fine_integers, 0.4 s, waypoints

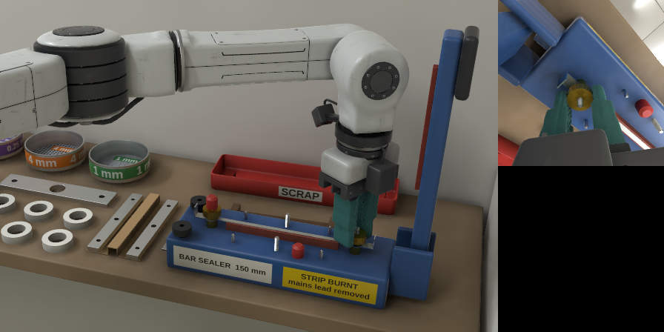R 741 -483 80, -1 -1 -100, -71 71 0, 24. Camera -92 -416 618, 88 8 -48, 10 -99 3
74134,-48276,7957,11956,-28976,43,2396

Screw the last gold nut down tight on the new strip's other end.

74172,-48141,7898,13730,-28219,45,3924
